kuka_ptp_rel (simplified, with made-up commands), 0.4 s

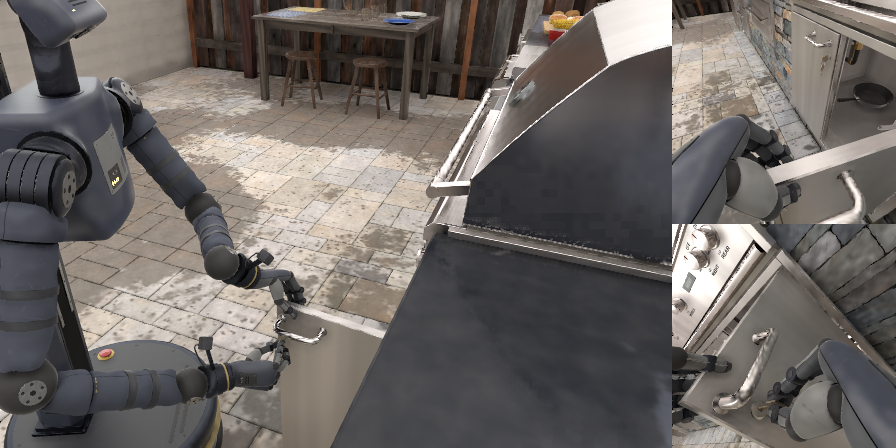R joints -9 28 -35 85 -138 -23 -113, 454 -116 543, 50 86 -11, 86 -50 -4, 0, tips 16 33 124, 24 45 124, 7 47 124, -10 43 56, -22 42 51. L joints 33 -1 -74 89 -17 -103 137, 491 -72 615, 47 -28 -84, -52 -86 0, 14, tips 15 -30 124, 21 -59 124, 4 -59 125, -13 -61 121, -28 -59 110. Torso joints 513. Camera 480 -1029 1375, 9 87 -49, 100 -9 2

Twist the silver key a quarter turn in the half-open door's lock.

R: PTP_REL {A1 0.08, A2 -0.40, A3 0.11, A4 0.03, A5 0.01, A6 0.32, A7 -0.34}
R: SET_thumb({thumb_x 1.1, thumb_y 2.4, thumb_z -1.1})
R: SET_index({index_x -1.2, index_y -2.7, index_z -1.3})
R: SET_middle({middle_x -0.3, middle_y -2.5, middle_z -1.0})
L: GRIP(0.0)
